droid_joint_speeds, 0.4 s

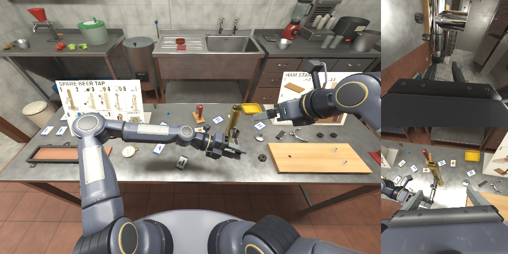R joints -27 -21 -15 108 -22 59 -5, 389 -269 333, 59 16 -79, 26 -97 0, 110. L joints 16 68 63 110 1 16 11, 338 -191 171, -21 -95 -24, 0 -25 97, 37. Torso joints 527. Base. Head 0 49. Camera 50 -1 658, 66 0 -75, 0 -100 0

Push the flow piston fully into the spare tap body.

[0.00, 0.00, 0.00, 0.00, 0.00, 0.00, 0.00, 0.00, -0.01, 0.01, -0.01, -0.15, 0.00, 0.13, -0.01, 0.66, 0.000, 0.000, 0.000, 0.000, 0.00, 0.00]
